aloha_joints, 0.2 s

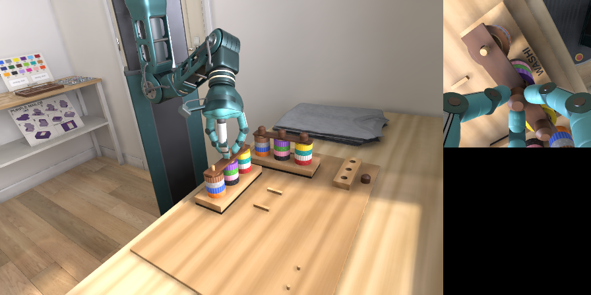R joints -37 -11 133 -35 -99 -131, 312 97 125, 0 0 -100, -90 43 0, 18, tips 0 -17 152, 15 9 152, -15 9 152. Torso joints 724. Base. Camera 893 -65 436, -87 22 -45, 29 95 -10
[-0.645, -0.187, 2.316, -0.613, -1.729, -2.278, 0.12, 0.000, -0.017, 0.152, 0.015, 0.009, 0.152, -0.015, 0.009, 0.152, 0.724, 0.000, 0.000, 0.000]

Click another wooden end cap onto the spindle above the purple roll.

[-0.645, -0.192, 2.304, -0.612, -1.715, -2.268, 0.02, 0.000, -0.011, 0.150, 0.008, 0.005, 0.148, -0.007, 0.004, 0.149, 0.724, 0.000, 0.000, 0.000]
